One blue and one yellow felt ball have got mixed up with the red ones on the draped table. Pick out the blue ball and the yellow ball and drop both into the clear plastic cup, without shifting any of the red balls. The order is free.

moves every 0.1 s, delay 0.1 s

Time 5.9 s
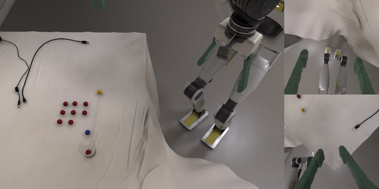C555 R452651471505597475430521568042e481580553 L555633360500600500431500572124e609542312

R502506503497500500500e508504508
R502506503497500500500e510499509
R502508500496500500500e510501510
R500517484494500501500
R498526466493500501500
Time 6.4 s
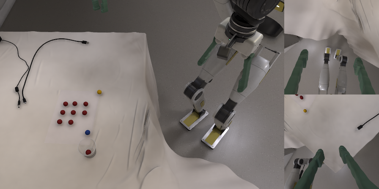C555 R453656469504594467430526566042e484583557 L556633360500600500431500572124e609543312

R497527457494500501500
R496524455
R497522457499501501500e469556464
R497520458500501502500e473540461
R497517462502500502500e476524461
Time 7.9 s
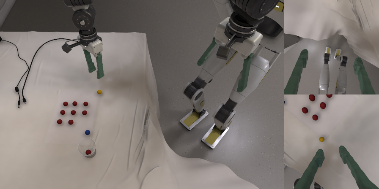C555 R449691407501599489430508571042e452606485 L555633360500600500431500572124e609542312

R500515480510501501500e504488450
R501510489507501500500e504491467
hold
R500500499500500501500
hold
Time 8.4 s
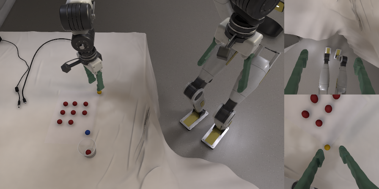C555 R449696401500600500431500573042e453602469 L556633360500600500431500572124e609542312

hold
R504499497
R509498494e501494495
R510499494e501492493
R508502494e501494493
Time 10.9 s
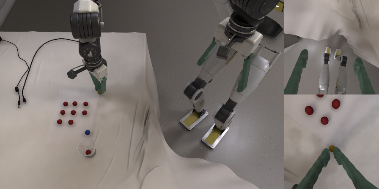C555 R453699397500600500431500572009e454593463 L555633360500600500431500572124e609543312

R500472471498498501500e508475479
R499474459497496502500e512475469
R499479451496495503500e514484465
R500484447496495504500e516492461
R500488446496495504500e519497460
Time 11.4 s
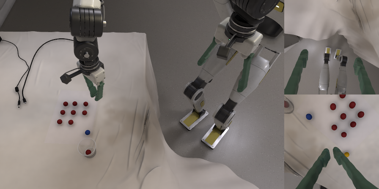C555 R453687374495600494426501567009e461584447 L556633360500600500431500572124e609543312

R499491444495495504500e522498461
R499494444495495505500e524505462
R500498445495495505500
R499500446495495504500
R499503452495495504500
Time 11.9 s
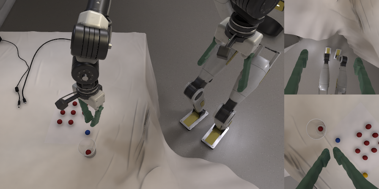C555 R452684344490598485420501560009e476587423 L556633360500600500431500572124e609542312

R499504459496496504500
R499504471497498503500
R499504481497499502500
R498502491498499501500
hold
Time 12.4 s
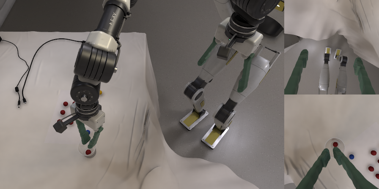C555 R452685329487597480417500556009e487592412 L556633360500600500431500572124e609542312

R500501500
hold
hold
hold
R499499513501501500533
R499498528502501499500
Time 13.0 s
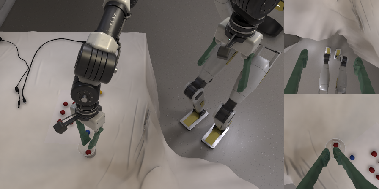C555 R452685330487597480417500556009e484591414 L556633360500600500431500572124e609542312

R499498542503502497500
R499500551504503496500e466487539
R499503554505503496500
R500505555505503496500
R500506554505503496500
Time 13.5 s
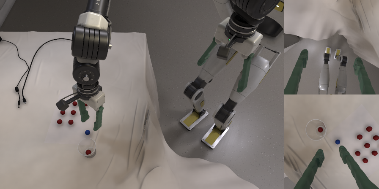C555 R452686355490599487420500560042e466586436 L556633360500600500431500572124e609542312

R500509555505503495500
R499511554505503495500e482499535
R499512553506503496500e486500532
R500513548505502496500e488503531
R500514542504502496500e490506528
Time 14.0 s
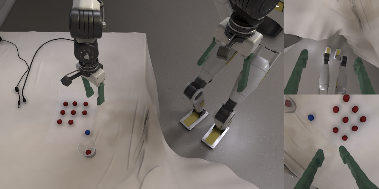C555 R452690382496600495423500564042e458586453 L555633360500600500431500572124e609543312

R499513532504502497500
R500511523
R500506511502501499500
R500502503
hold
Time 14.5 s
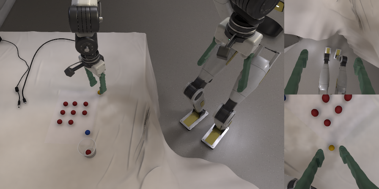C555 R452696397500600500425500566042e455589463 L555633360500600500431500572124e609542312

hold
R500506500
R500513500
R500518500
R500518500
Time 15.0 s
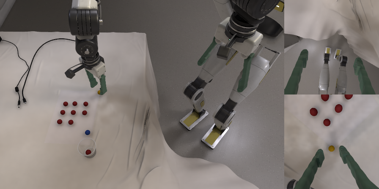C555 R452699397500600500425500566042e455591463 L556633360500600500431500572124e609542312

R500512500
R500506500
R500503500
hold
hold
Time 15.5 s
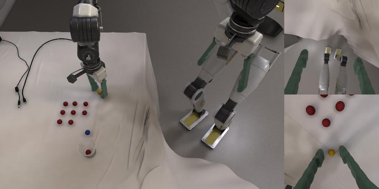C555 R452705397500600500425500566042e455595462 L556633360500600500431500572124e609542312

hold
R500499500500500500468
hold
hold
hold
hold
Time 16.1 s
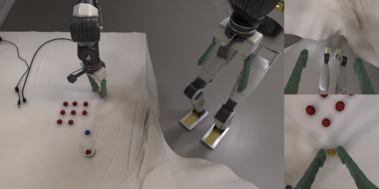C555 R452705397500600500425500566026e455595462 L556633360500600500431500572124e609542312

hold
hold
hold
R500496499
R500488497
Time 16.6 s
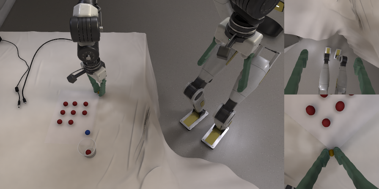C555 R452704397500600500425500566012e455594462 L555633360500600500431500572124e609542312

R500479489499499501497
R500473478e506484486
R500473466498498502500e509483476
R500477455496497503500e511488470
R499481449496496503500e515492465
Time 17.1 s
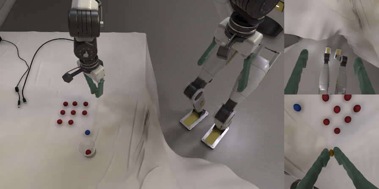C555 R452692385498600497423500564012e457588456 L556633360500600500431500572124e609542312

R500486446495495503500e517493462
R500490445495496504500e520498462
R499492445495496504500e523500462
R500497446495496504500
R499498445494496504500
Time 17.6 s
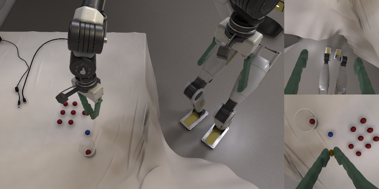C555 R451686355493599488418501558011e467586435 L556633360500600500431500572124e609542312

R499501448495496504500
R499503455496497504500
R500504466496497503500
R499505477497498502500
R498504487498499502500
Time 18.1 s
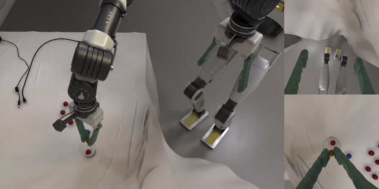C555 R451687331489597480415501552011e486593413 L556633360500600500431500572124e609542312

hold
R499500499
hold
R500500500
R500500500500500500531
hold
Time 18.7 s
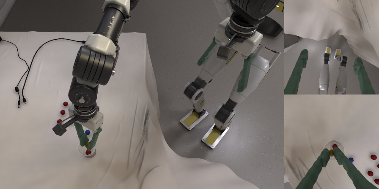C555 R451687329487597479415500552011e486594412 L556633360500600500431500572124e609543312

hold
hold
hold
hold
R498498505501499500500
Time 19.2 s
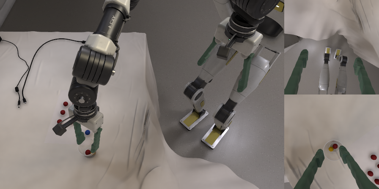C555 R451687329487597479414500552042e487594412 L556633360500600500431500572124e609543312

R496495513502497499500
R492496523504495498500
R489503533506494497500
R488511534506493496500
R490518529506493496500
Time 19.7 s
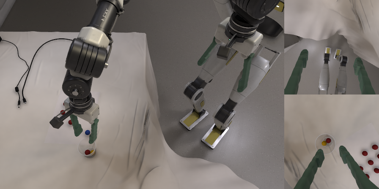C555 R448686339491598484411499546042e481591417 L556633360500600500431500572124e609543312

R493521521505494498500
R497519512504495499500e503508496
R499513506503497499500
hold
R499501501
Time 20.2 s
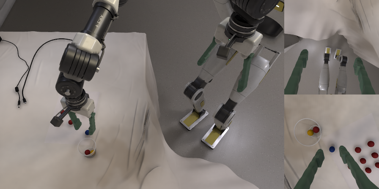C555 R444696349497600492407500536042e480595418 L555633360500600500431500572124e609542312

hold
hold
R500507500
R500514500
R501518500
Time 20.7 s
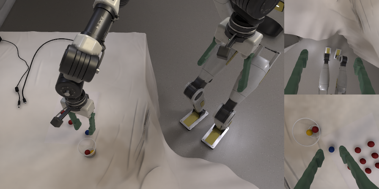C555 R444698349497600492407500536042e480598417 L556633360500600500431500572124e609542312

R500517499
R500513500
R500507500
hold
R500501500
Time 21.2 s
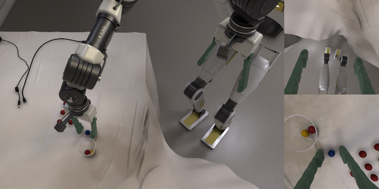C555 R444705349497600492407500536042e482602416 L556633360500600500431500572124e609542312

hold
hold
R500500500500500500468
hold
hold
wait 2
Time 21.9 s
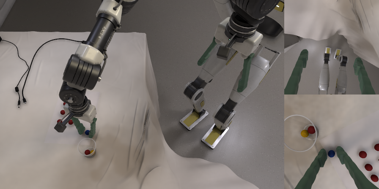C555 R444705349497600492407500536018e482602416 L556633360500600500431500572124e609542312

hold
hold
Re499496501
Re498491502
R500499500500500500497
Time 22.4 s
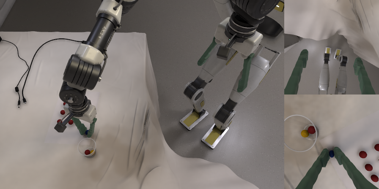C555 R444705349497600492407500536013e481602416 L556633360500600500431500572124e609542312

R500499500500500500497e499491501
Re499489501
R500493500
R500485500
R500474497498500500500
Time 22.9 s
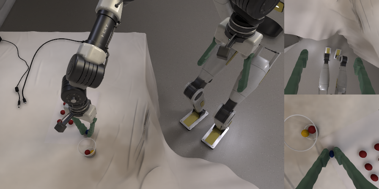C555 R444704349497600492407500536012e481596417 L556633360500600500431500572124e609543312

R501466494497500501500
R503461488496500501500
R505461480495500501500
R507470470495500502500
R509484462496500502500
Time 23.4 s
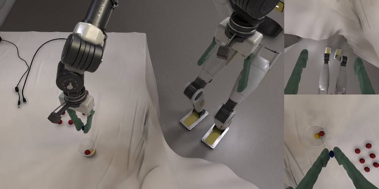C555 R445685343495599485407500536012e479584420 L556633360500600500431500572124e609543312

R509501464496500502500
R507514471496500502500
R503517482497500501500
R502513490497500501500
R501507495
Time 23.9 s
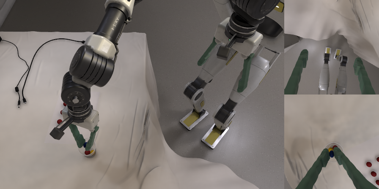C555 R449686327492597479407500536012e490593409 L555633360500600500431500572124e609543312

hold
L500500500
hold
R499500500500500500540
R500499500500500500540
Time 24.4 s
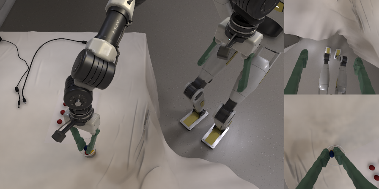C555 R449687326491597477407500536012e490593409 L556633360500600500431500572124e609543312

R500499500500500500540
R500498500500500500540e499494500
R500497500500500500540e499492501
R500495500500500500540e500494502
R500492500500500500540e500493502
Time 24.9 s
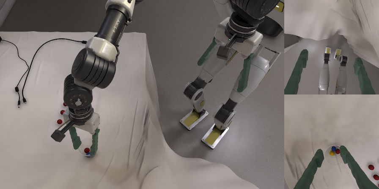C555 R449686326491597477407500536059e490591410 L556633360500600500431500572124e609542312

R500483501500500500540e498482504
R501474503500500500540e497472508
R504464509500500500529
R507459514e488466519
R508463516e487474520
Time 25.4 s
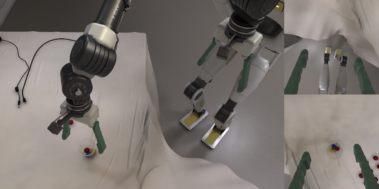C555 R450672328490597477407499537124e486575416 L556633360500600500431500572124e609542312

R508473516e487481519
R505485511e494490510
hold
hold
hold
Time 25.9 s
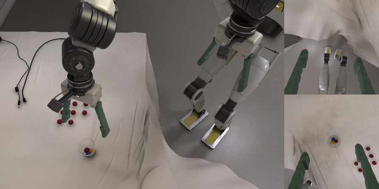C555 R453662334491597477407500536124e482570421 L556633360500600500431500572124e609543312

hold
hold
hold
hold
hold
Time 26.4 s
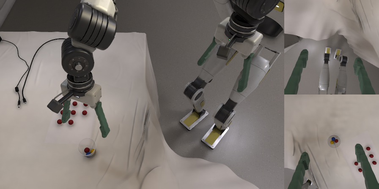C555 R453662334491597478407500536124e483570421 L556633360500600500431500572124e609543312

hold
hold
hold
hold
hold
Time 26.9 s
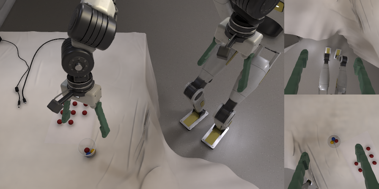C555 R453662334491597478407500536124e483570421 L556633360500600500431500572124e609543312

done
